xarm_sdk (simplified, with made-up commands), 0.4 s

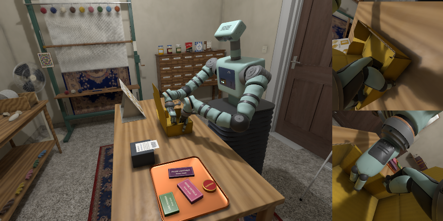R 530 88 71, 11 16 -98, 9 98 17, 0, tips 29 58 82, 17 36 53, 5 34 54. L 472 104 34, 26 31 -92, -7 95 30, 12, tips 13 -27 104, 18 -52 104, 4 -52 105. Base. Camera 788 999 576, -22 -90 -39, -96 26 -6
right.set_servo_cartesian([529.7, 88.5, 71.2, 170.0, 5.4, 173.7])
right.set_gripper_position(0)
right.move_thumb(28.7, 57.9, 81.9)
right.move_index(17.4, 35.5, 53.1)
right.move_middle(4.6, 33.9, 53.9)
left.set_servo_cartesian([471.9, 104.4, 33.6, 162.0, 15.3, 179.2])
left.set_gripper_position(129)
left.move_thumb(12.6, -27.4, 104.1)
left.move_index(17.6, -51.9, 104.3)
left.move_middle(3.5, -52.5, 105.3)
base.move(0.0, 0.0, 0.0)

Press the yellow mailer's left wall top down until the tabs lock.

right.set_servo_cartesian([530.5, 87.8, 58.1, 171.2, 5.9, 173.7])
right.move_thumb(27.6, 43.8, 96.1)
right.move_index(17.4, 35.0, 53.1)
right.move_middle(4.7, 33.6, 54.2)
left.set_servo_cartesian([472.7, 103.9, 32.6, 161.7, 15.3, 179.2])
left.set_gripper_position(0)
left.move_thumb(13.6, -35.4, 102.1)
left.move_index(16.8, -45.7, 103.4)
left.move_middle(3.5, -50.6, 104.5)
base.move(0.1, -0.1, 0.0)
